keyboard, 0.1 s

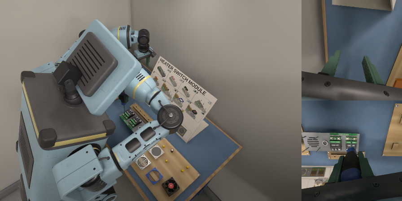R -111 772 660, 2 100 5, -81 -1 59, 29. L -16 847 1014, 1 100 0, -85 1 -52, 51. Base. Camera 973, 3 76 64, 100 -4 0

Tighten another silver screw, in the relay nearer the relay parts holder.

R> e13 x29
